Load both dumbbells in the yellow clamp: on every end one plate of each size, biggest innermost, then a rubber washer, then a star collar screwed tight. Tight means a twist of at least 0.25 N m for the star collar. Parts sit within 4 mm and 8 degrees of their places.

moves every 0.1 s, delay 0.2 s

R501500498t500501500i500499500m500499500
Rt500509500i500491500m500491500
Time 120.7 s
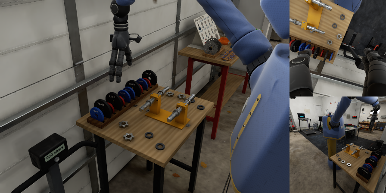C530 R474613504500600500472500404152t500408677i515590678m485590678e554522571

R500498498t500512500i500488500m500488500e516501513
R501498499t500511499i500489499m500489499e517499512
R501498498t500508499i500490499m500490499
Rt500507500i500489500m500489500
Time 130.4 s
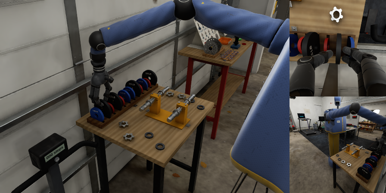C530 R440678542500600500444500417026t500475676i515524678m485524678e541554540

Rt500505500i500495500m500495500
R500501499t500505500i500495500m500495500
Ri500495500m500495500
Rt500505500i500501500m500501500
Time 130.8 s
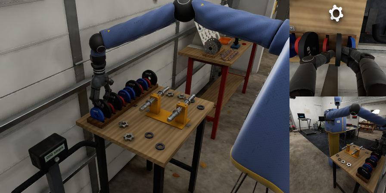C530 R440680542500600500444500417014t500481676i515518678m485518678e541555540

Rt500504499i500497499m500497499
Rt500511495i500491496m500491496
Rt500517491i500483493m500483493
Rt500518491i500483493m500483493
Rt500518491i500483493m500483493
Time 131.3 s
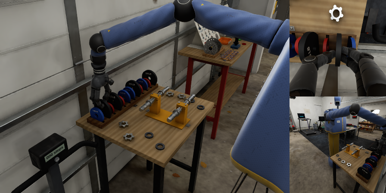C530 R440680542500600500444500417009t500485676i515516678m485516678e541555540

hold
R500498499
R500488499
R500477498
R502472497e515479514
R508473495e517479517
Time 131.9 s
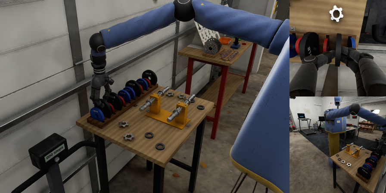C530 R440677542500600500444500417009t500485676i515516678m485516678e542553541

R523482488e525482528
R537489482e535483539
R552495476e543482545
R560495473e548483547
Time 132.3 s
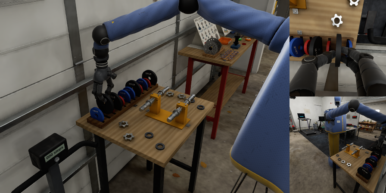C530 R447670539500600500444500417009t500485676i515516678m485516678e546546544

R564496470e549486545
R563497470e547490541
R557497474e542493535
R548497479e537496530
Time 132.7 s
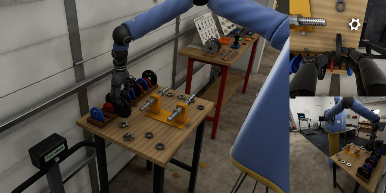C530 R471669528499600501444500417009t500485676i515516678m485516678e561539558

R534498489e532497525
R519499498e527499521
R508498502e522500517
R502498501e518500514
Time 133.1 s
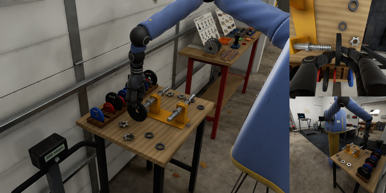C530 R489669522499600501444500417009t500485676i515516678m485516678e571537566

R500497499e516500512
R500497499e515499511
Re516500512
hold
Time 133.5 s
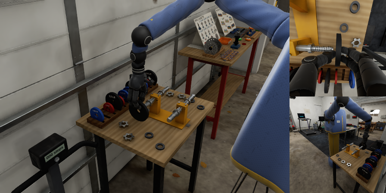C530 R491669523500600500444500417009t500484676i515516678m485516678e573536567

hold
hold
R502498503
R505500508
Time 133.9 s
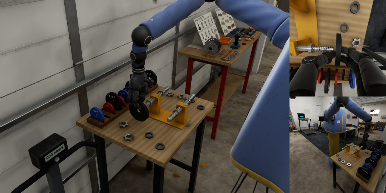C530 R491669523500600500444500417009t500484676i515516678m485516678e573537567

R508500512
R510498514
R513497518e532498522
R516497522e536496523
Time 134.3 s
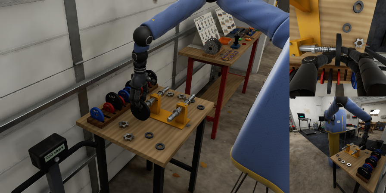C530 R494670528500600500444500417009t500484676i515516678m485516678e577537570

R517497525e538498524
R516496524e537501523
R512496518e533500520
R508500510t500514494i500488496m500488496e526500515
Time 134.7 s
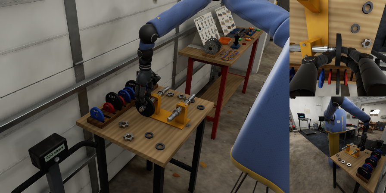C530 R501670538500600500444500417009t500484676i515516678m485516678e585536576

R503500504t500505499i500496499m500496499e521500512
R502499501501499500500t500499500i500501500m500501500e519501511
Rt500498500i500502500m500502500e518502511
R501500500500500500500t500497499i500503499m500503499
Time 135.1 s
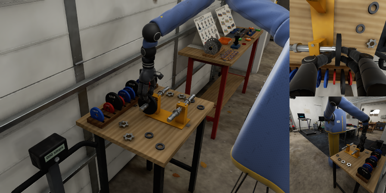C530 R503670541500600500444500417011t500483677i515517678m485517678e588535577

Rt500496499i500503499m500503499
Rm500503500
R499499498t500498500i500502500m500502500
R499490498i500501500m500501500
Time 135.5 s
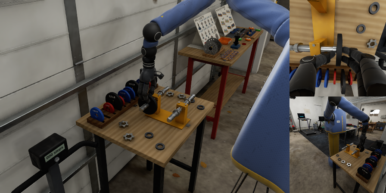C530 R503670541500600500444500417019t500480675i515521678m485521678e589535577

R500481498t500498501
R500477499
R497479500t500496500i500502500m500502500e519488506
R488486504t500496500
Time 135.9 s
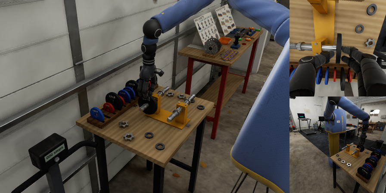C530 R503665541500600500444500417021t500478676i515522678m485522678e590533577

R477494508i500502500
R463499514
R453501518e485508494
R446505521m500501500e478511490
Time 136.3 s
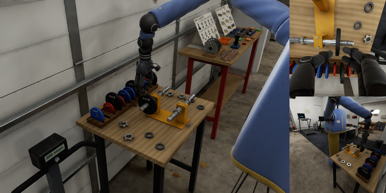C530 R494660545500600500444500417027t500474676i515524678m485524678e586530574

R444508521e474515488
R443510522e472519486
R445511522e471521484
R452512519
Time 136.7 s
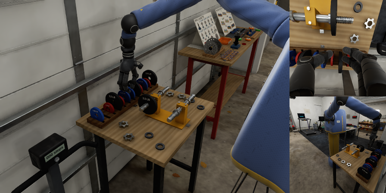C530 R474662553501600499444500417028t500474676i515524678m485525678e574534567

R460510515
R474510509
R487509504
R496507501
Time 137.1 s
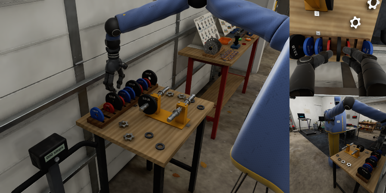C530 R456666561501600499444499417028t500474676i515524678m485525678e558542556

R499504500
hold
hold
hold
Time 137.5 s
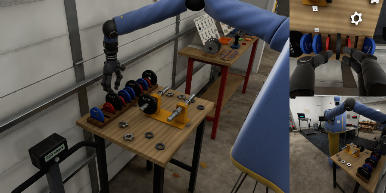C530 R454669562500600500444500417028t500474676i515524678m485525678e555545554

hold
hold
R499511498
R499522498
R499527498
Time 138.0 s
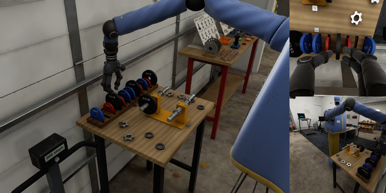C530 R454670562500600500444500417028t500474676i515524678m485525678e555546555

R499523499t500503500i500497500m500496500
R500514499t500504500i500496500e508508511
R501507498m500496500
Rt500504500i500496500m500496500
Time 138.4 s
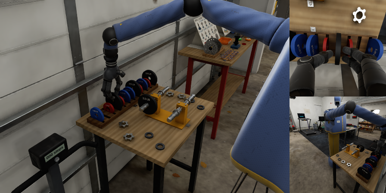C530 R453680562500600500444500417023t500476676i515522678m485522678e553552555

R500501498t500504500i500496500m500496500
Rt500504500i500496500m500496500
Rt500504500i500496500m500496500
Rt500504500i500496500m500496500
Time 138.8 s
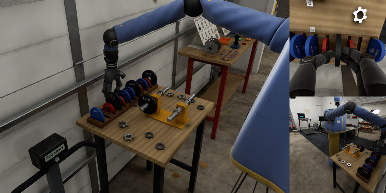C530 R453680562500600500444500417014t500481676i515518678m485518678e553552555

Rt500502499i500498499m500498499
Rt500510496i500493497m500493497
Rt500517492i500487494m500487494
Rt500519491i500485494m500485494
Rt500519491i500485494m500485494
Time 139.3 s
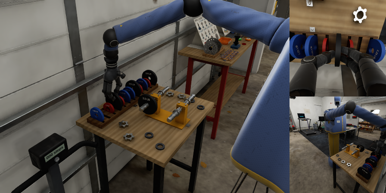C530 R453680562500600500444500417009t500484676i515516677m485516677e553552555

R500498499
R500489499
R500479498
R500473497
R503471495
R512477487
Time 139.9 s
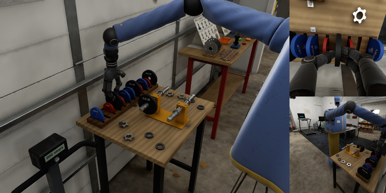C530 R453677562500600500444500417009t500484675i515515677m485516677e554550555

R520484476e524485520
R529487464e529484523
R534485455e531482523
R537486449e530487523
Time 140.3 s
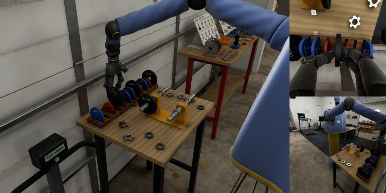C530 R459669555499600500444500417009t500484675i515515677m485516677e561541559

R536488447e527489520
R539495449e526494520
R543501453e526496520
R547505458e529499523
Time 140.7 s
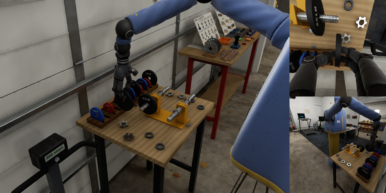C530 R472665537499600501444500417009t500484675i515515677m485515677e567536562

R550505460e529501523
R552504460e529503523
R552503461e527502520
R552503462e526502519
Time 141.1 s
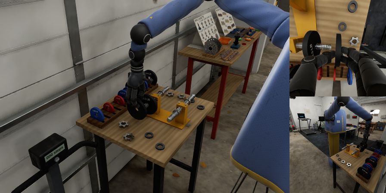C530 R491667519499600501444500417009t500484675i515515677m485515677e573535567

R551503464e525502518
R545502469e523502516
R537501476e522502515
R525499487e523501515
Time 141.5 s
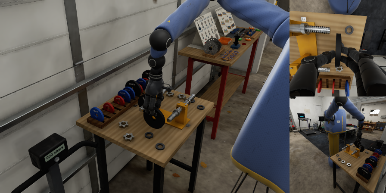C530 R515669502499600501444500417009t500484675i515515677m485515677e577535570

R515499496e525501517
R507498501e525502517
Re522501515
R500497500
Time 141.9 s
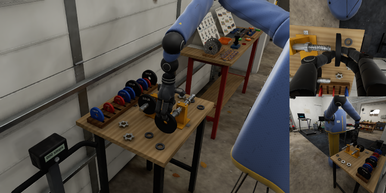C530 R525670498499600500444500417009t500484675i515515677m485515677e579536571

hold
hold
R504498504
R507498510e531500519
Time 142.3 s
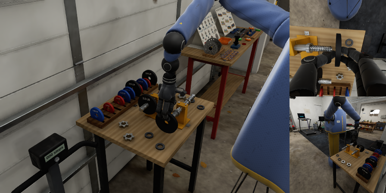C530 R525670498500600500444500417009t500484675i515515677m485515677e579536572

R509498513e534498520
R509497514e536499521
R512497518e542502525
R516497522e547502526
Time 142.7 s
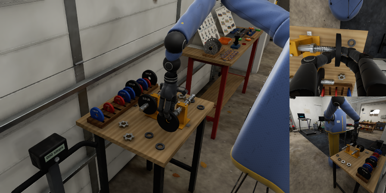C530 R528670503500600500444500417009t500484675i515515677m485515677e585535575

R518497526e551500526
R517497525e550501524
R513497518e543503520
R508500510t500514494i500489495m500488495e535501516
